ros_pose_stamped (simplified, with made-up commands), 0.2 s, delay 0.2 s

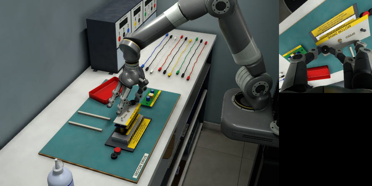R 568 59 153, 0 0 -100, 61 79 0, 20, tips 0 -24 175, 30 97 176, 0 20 178, -30 108 170. Base. Camera 207 1214 992, 23 -80 -55, -96 -27 -1
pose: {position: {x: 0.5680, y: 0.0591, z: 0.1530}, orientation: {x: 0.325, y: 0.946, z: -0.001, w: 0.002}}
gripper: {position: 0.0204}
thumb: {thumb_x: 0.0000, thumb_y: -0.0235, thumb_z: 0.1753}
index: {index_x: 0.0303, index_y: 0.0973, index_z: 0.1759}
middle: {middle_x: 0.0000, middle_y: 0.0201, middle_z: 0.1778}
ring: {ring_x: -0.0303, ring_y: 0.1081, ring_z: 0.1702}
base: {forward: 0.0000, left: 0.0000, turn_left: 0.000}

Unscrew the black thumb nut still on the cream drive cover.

pose: {position: {x: 0.5677, y: 0.0578, z: 0.1539}, orientation: {x: 0.423, y: 0.906, z: -0.002, w: 0.002}}
gripper: {position: 0.0206}
thumb: {thumb_x: 0.0000, thumb_y: -0.0246, thumb_z: 0.1753}
index: {index_x: 0.0303, index_y: 0.0980, index_z: 0.1755}
middle: {middle_x: 0.0000, middle_y: 0.0213, middle_z: 0.1778}
ring: {ring_x: -0.0303, ring_y: 0.1087, ring_z: 0.1697}
